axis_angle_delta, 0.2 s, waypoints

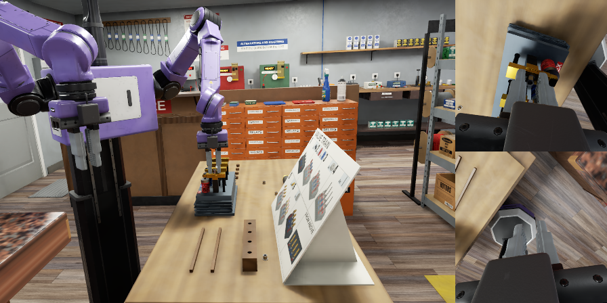R 579 -246 309, 0 0 -100, 8 -100 0, 18. L 434 182 162, 0 0 -100, -63 -78 0, 17. Base. Camera 1235 -448 474, -74 63 -25, 66 75 -5

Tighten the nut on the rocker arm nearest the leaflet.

right position: -0.1 0.0 -0.1; rotation: 0.19 -0.16 0.97 0.6
left position: 0.0 0.0 0.1; rotation: 0.00 0.00 1.00 35.0; gripper: 1.7
base: 0.0 0.0 -0.1
